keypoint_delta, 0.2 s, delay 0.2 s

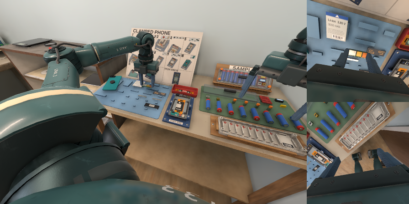R 309 209 244, 0 100 0, 67 0 -74, 110. L -32 328 540, 1 100 1, 94 -1 -34, 52. Base. Head 48 40. Camera 384, 0 64 77, 100 0 0

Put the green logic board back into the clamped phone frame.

R500500500 L582490457495499502504499499 B500500500
